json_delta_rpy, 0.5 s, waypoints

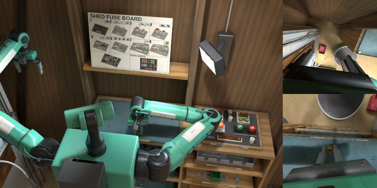R 406 -109 41, 0 0 -100, -22 98 0, 22. L 500 478 341, 0 0 -100, 0 -100 0, 110. Base. Camera -673 -312 1387, 71 12 -69, 15 -99 -2

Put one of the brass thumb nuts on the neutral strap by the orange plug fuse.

{"right": {"position": {"x": 7.0, "y": -95.7, "z": 56.9}, "rotation": {"roll": 0.1, "pitch": -0.1, "yaw": 22.0}, "grip": 0.00}, "left": {"position": {"x": -0.4, "y": -0.5, "z": 0.4}, "rotation": {"roll": 0.1, "pitch": -0.1, "yaw": 0.0}}, "base": {"forward": 0.0, "left": 0.1, "turn_left": 0.0}}
